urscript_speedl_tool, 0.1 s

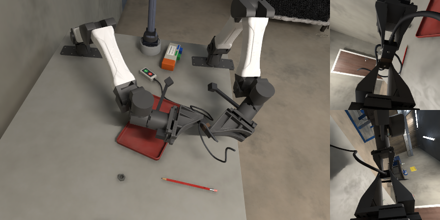R 150 568 442, 98 12 -17, 8 -97 -23, 24. L 188 580 405, -64 13 -75, -6 97 22, 24. Camera 717, 7 77 63, 100 -9 0

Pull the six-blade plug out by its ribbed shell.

speedl(in_tool([0.002, -0.004, 0.001, 0.00, 0.00, -0.09]), a=5) # right
rq_move(207) # right
speedl(in_tool([-0.001, 0.005, -0.002, -0.02, -0.02, -0.16]), a=5) # left
rq_move(207) # left
